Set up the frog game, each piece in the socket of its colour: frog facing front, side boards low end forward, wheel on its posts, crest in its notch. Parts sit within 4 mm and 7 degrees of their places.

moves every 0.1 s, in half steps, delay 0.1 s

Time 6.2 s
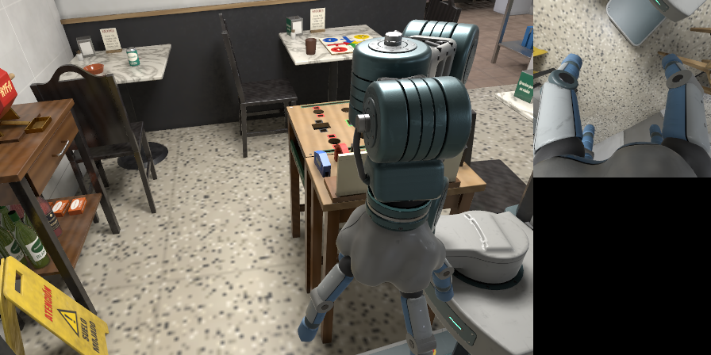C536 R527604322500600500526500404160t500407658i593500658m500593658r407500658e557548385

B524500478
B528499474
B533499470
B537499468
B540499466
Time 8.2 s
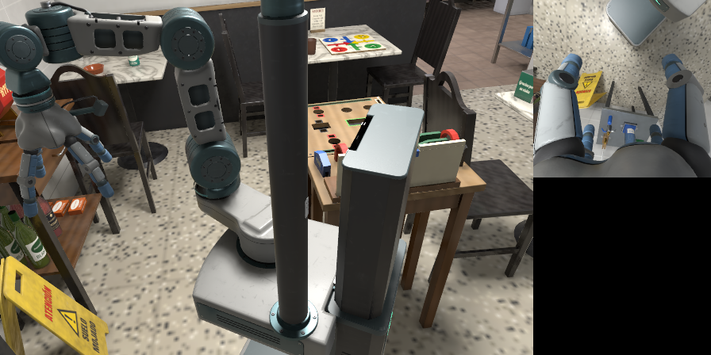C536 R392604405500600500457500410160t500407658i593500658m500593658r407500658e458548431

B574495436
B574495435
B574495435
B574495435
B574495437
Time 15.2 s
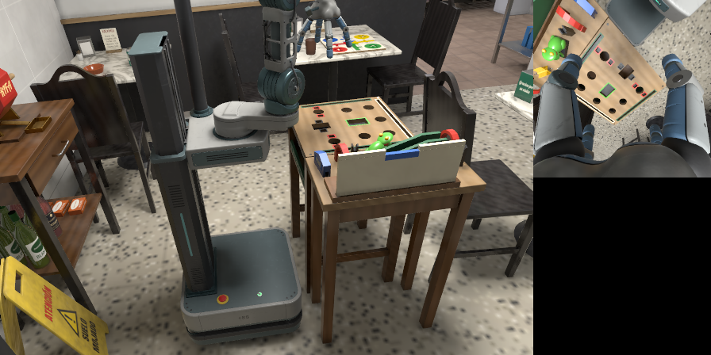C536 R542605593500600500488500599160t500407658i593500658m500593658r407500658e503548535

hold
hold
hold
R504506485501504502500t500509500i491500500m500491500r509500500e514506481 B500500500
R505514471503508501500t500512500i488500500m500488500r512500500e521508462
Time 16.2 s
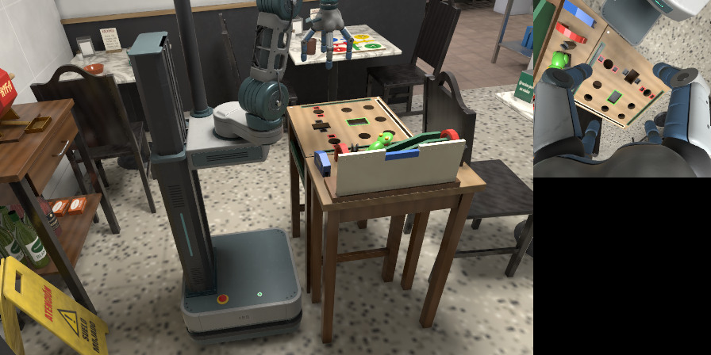C536 R543611580498600504502496600130t500427658i575500658m500575658r425500658e503552524

R514554395509532503500t500511500i489500500m500489500r511500500
R514558390508534502500t500511500i489500500m500489500r511500500
R516562391506534501500t500512500i489500500m500489500r511500500
R516566394502534499500t500512500i489500500m500489500r511500500
R515572396497532499500t500512500i488500500m500488500r512500500
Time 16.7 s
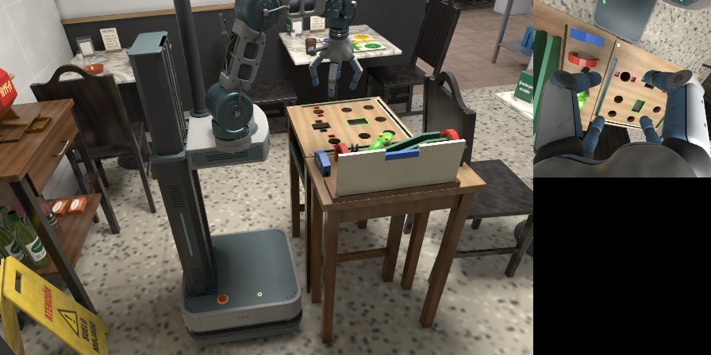C536 R547627553498599512531489595096t500445658i559500658m500559658r441500658e489554511

R514578402493530500500t500512500i488500500m500488500r512500500
R514586412490526499500t500507500i488500500m500488500r512500500e498514497
R512592427487522499500t500506500i489500500m500489500r511500500e509520503
R506588448488518501500i494500500m500494500r506500500e519520507
R505574471488510501500t500503499i497500499m500497499r503500499
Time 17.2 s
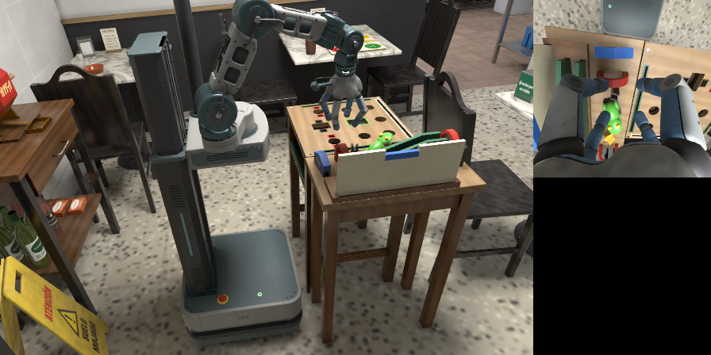C536 R551649530500600505552495585065t500458658i543500658m500543658r457500658e486557508

R504554488490504499500t500501500i498500500m500498500r502500500
R501532497494502499500
R500516500i499500500m500499500r501500500
hold
hold
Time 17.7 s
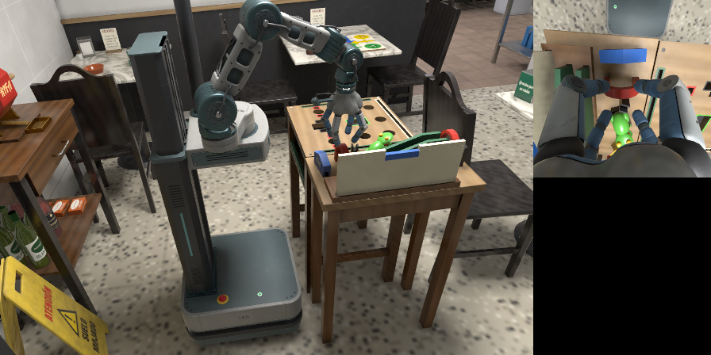C536 R551659527500600500555500583061t500460658i540500658m500540658r460500658e490560510

R501500502
hold
Rt500505500i495500500m500495500r505500500
R502510499t500506500
R504524499497500499500t500506500i495500500m500495500r505500500
R503536498t500506500i495500500m500495500r505500500
R500542500t500506500i495500500m500495500r505500500
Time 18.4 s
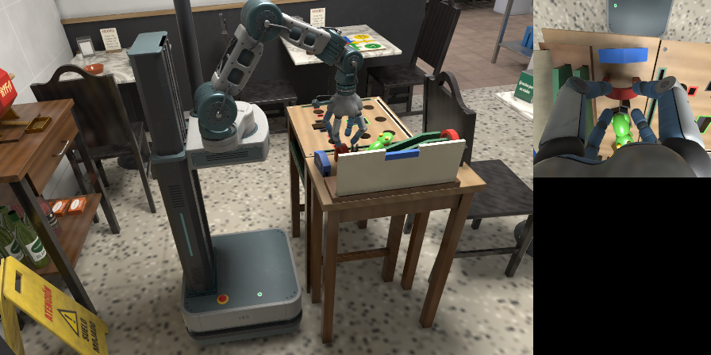C536 R552662527500600500555500583051t500465658i536500658m500536658r464500658e492561510

R500536500t500506500i495500500m500495500r505500500
R500526500t500506500i495500500m500495500r505500500
R500512500t500506500i495500500m500495500r505500500
Rt500500499i495500500m500495500r505500500
R500500500i495500500m500499500r501500500
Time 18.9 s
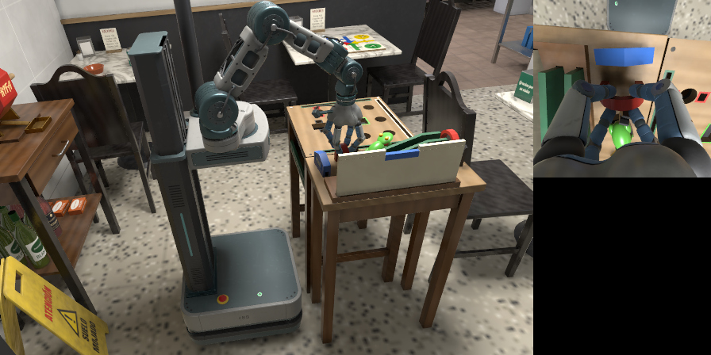C536 R552670527500600499555501583036t500474658i528500658m500529658r471500658e495563511

Rt500502499i499500499m500499499r501500499
Rt500511497i489500495m500488495r512500495
Rt500519493i476500488m500475488r525500488
Rt500524488i467500481m500466481r534500481
Rt500522488m500467481r533500481
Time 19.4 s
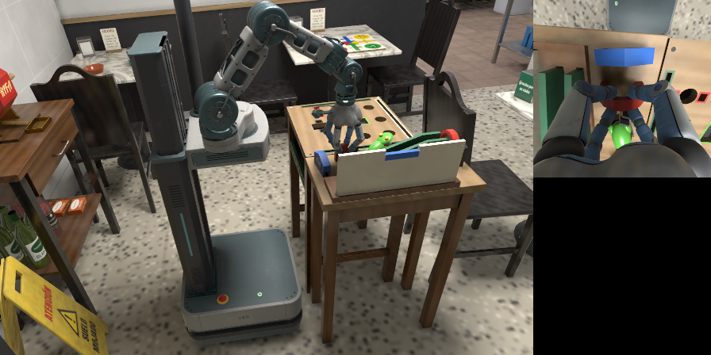C536 R552670527500600499555501583030t500476657i524500657m500526657r474500657e495563511

hold
R500490500i470500482
R501470502t500521489
R500444507
R500416519e470480498
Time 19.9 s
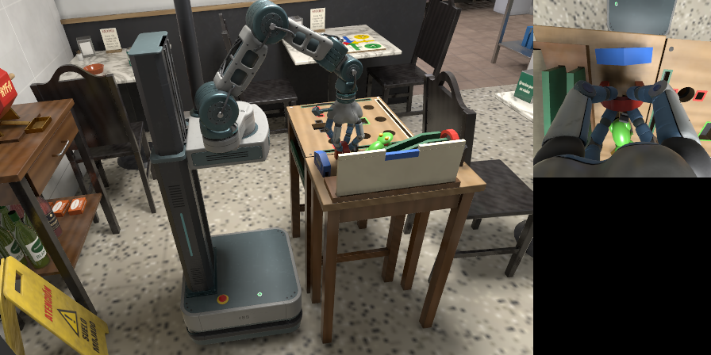C536 R552666527500600499555501583029t500477657i524500656m500525657r475500657e494562511

R500406540500502500500e473482506
R500416569500504500500
R501440595501504502500
R500468613501504502500
R500496615500504500500
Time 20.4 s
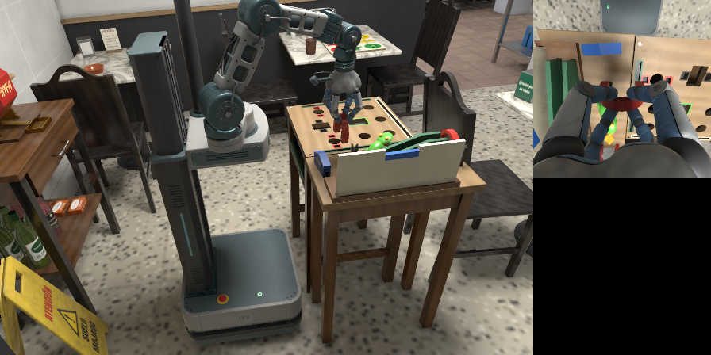C536 R552647544500600500557500582029t500477657i524500656m500525657r475500657e490558514

R500520615500504500500
R501542603502504499500
R500564579503504501500e545518542
R498572552
R501564523
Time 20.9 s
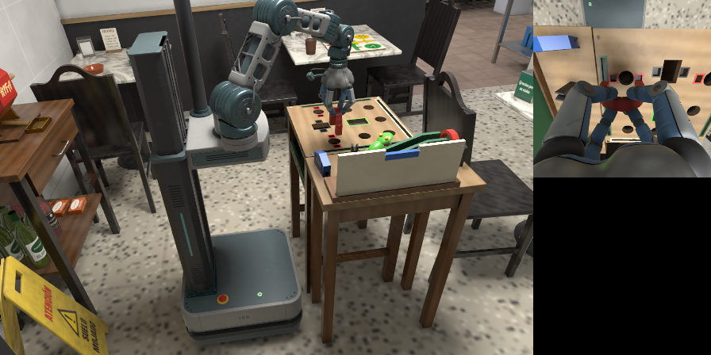C536 R551657570500600500560501580029t500477657i524500656m500525657r475500657e500562526

R499546506
R499526498
R500512500
hold
hold
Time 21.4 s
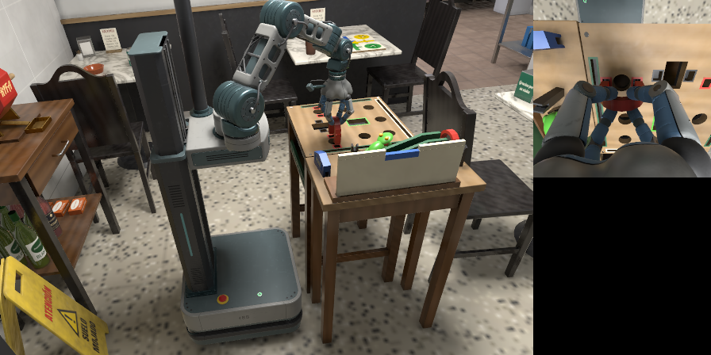C536 R551666572500600500560500580029t500477657i524500656m500525657r475500657e505565530

R501498497
hold
hold
hold
R500508500499502498500
R500520500498502497500
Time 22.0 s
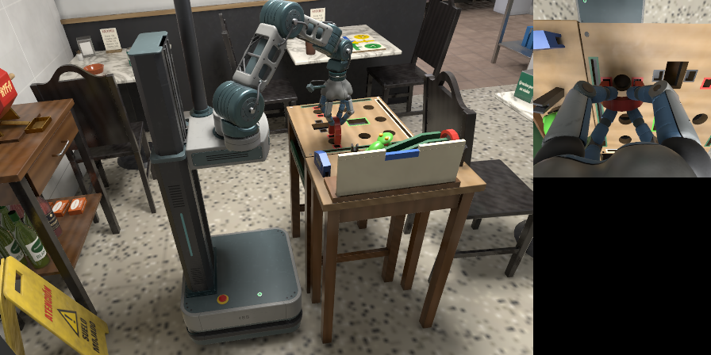C536 R552667571500600500560500580029t500477657i524500656m500525657r475500657e505565530

R498528501498502497500
R498526501
R500524500
R500522500m499468480
R500512500m499468480r533500480
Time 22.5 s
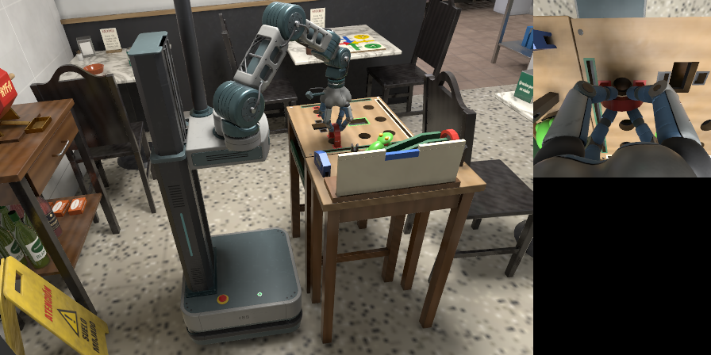C536 R552674572502600499561500579029t500477657i524500656m500525657r475500657e506568532

Rm499468480
Rm499468481
Rt500520490m499468481
Rm499468481
R499502498t500511495i484500492m499483492r517500492
Rt500501500i499500500m500500499r499500500
R500500500t500498500i502500500m500502500r498500500
Rt500496500i504500500m500504500r496500500
Rt500490500i509500500m500508500r492500500
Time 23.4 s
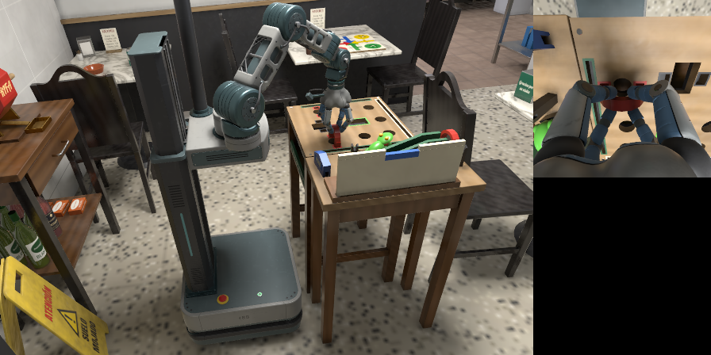C536 R552675572502600499561500579034t500475657i526500657m500528657r472500657e506568533

Rt500489500i511500500m500510500r491500500
Rm500507500r493500500
R499496498t500497500i504500500m500502500r498500500
R499480498
R501460497500502500500
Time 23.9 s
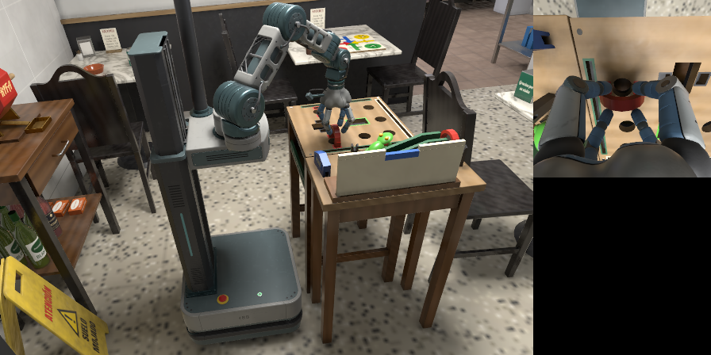C536 R551674571502600499561500579054t500464657i536500657m500536657r464500657e506568533

R506448484500514500500
R512446463501528502500
R518456433501546502500e480486458
R524468412501562502500
R525480404501572502500
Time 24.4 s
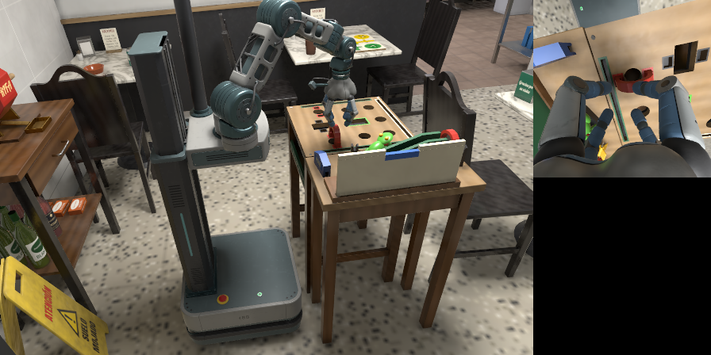C536 R554662561501600499579500561053t500464657i536500657m500536657r464500657e502563526

R527488403501572502500
R527496403500570500500
R525498407500568500500
R520504425500556500500e501510473
R516508444498540501500
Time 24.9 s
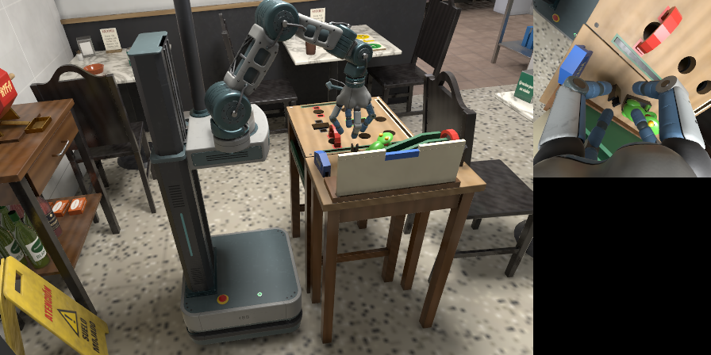C536 R561660537500600500600500502053t500464657i536500657m500536657r464500657e501562515

R508512468498522501500
R504512488500510500500
R502508499
hold
hold
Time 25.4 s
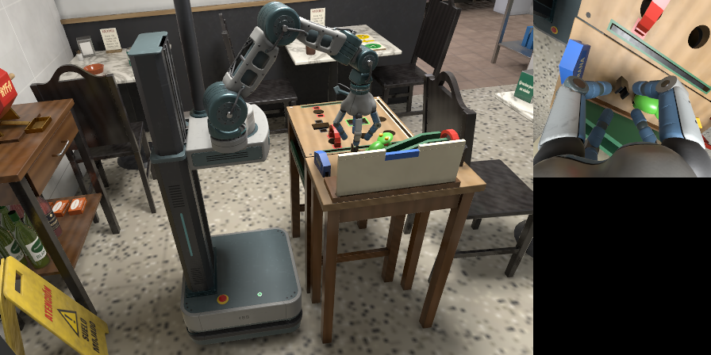C536 R563662531500600500599500487053t500464657i536500657m500536657r464500657e502564512

R500500500
R500504500t500504500i496500500m500496500r504500500
R498518501
R498534501t500504500r504500500
R499548503t500504500i497500500m500496500r504500500
R501554502t500504500i497500500r504500500
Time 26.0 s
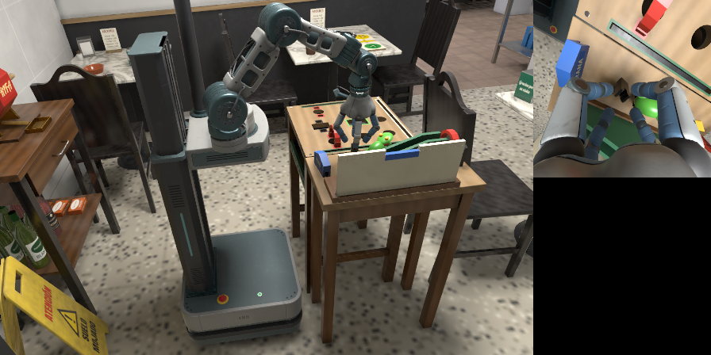C536 R563666531500600500599500487046t500468657i533500657m500532657r468500657e503565512

R500546500t500504500i497500500m500496500r504500500
R499532498t500504500i497500500m500496500r504500500
R497516499t500504500i497500500r504500500
R500506500t500504500i497500500m500496500r504500500
Rt500504500i502500500m500496500r504500500
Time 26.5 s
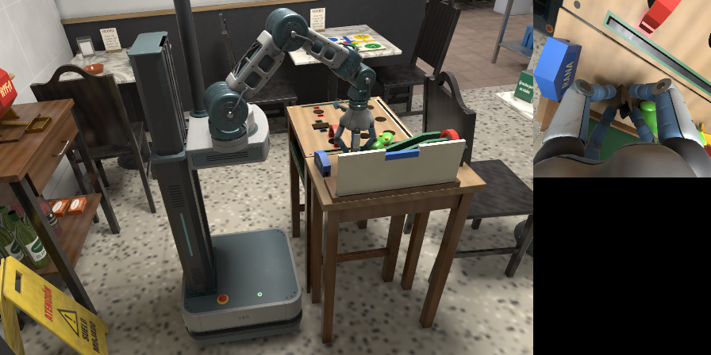C536 R563676531500600500599500487034t500474657i529500657m500527657r473500657e507569514

Rt500504500r504500500
Rt500504500m500496500r504500500
Rt500504500m500496500r504500500
Rt500504500r504500500
Rt500499500i501500500m500496500r504500500
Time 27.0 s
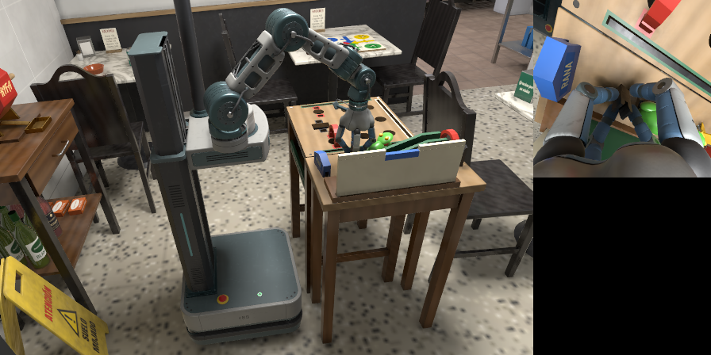C536 R563676531500600500599500487023t500480657i531500657m500522657r479500657e507569514

Rm500501500r505500500
Rt500503499i498500500m500497499r503500499
Rt500509497i489500497m500489495r511500495
Ri490500497m500490495r509500495
R500498500t500508496i490500496m500488494r510500494
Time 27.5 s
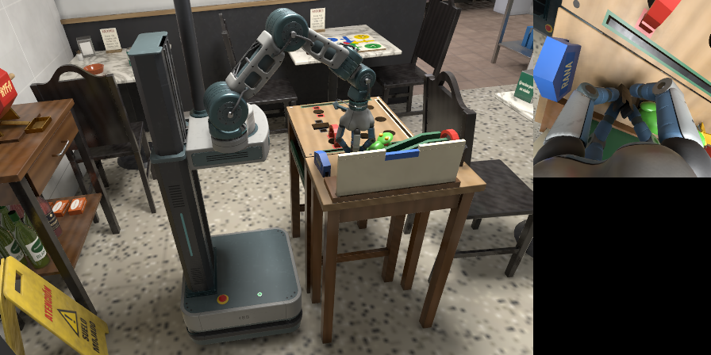C536 R563676531500600500599500487020t500481657i529500656m500520657r484500657e507569514

Rt500509496i493500497m500486493r511500494
Rt500510495i494500497m500485492r512500493
R499486503
R499468503500498500500t500510495m500484492
R496444515i495500498r512500493
